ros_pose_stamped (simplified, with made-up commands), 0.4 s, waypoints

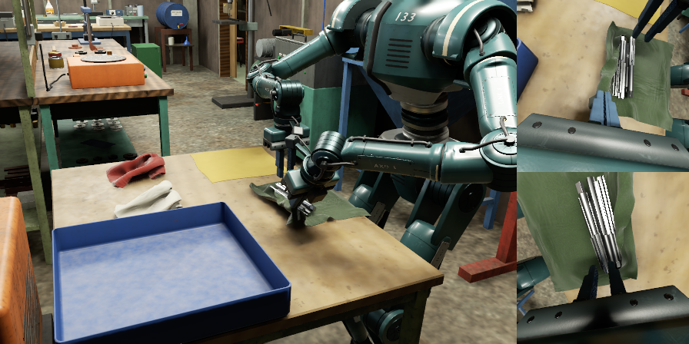R 352 -58 66, -1 -2 -100, 100 6 -1, 19. L 404 104 60, -1 -62 -79, -100 -5 5, 1. Base. Camera 873 958 518, -37 -85 -37, -92 40 2
right_pose: {position: {x: 0.3519, y: -0.0575, z: 0.0664}, orientation: {x: 0.685, y: 0.728, z: -0.008, w: 0.003}}
right_gripper: {position: 0.0194}
left_pose: {position: {x: 0.4043, y: 0.1038, z: 0.0601}, orientation: {x: 0.691, y: -0.645, z: 0.221, w: 0.241}}
left_gripper: {position: 0.0014}
base: {forward: 0.0000, left: 0.0000, turn_left: 0.000}

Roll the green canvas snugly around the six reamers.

right_pose: {position: {x: 0.3524, y: -0.0593, z: 0.0673}, orientation: {x: 0.688, y: 0.726, z: -0.004, w: 0.000}}
left_pose: {position: {x: 0.4042, y: 0.1042, z: 0.0603}, orientation: {x: 0.691, y: -0.645, z: 0.221, w: 0.241}}
left_gripper: {position: 0.0000}
base: {forward: -0.0002, left: 0.0001, turn_left: 0.000}
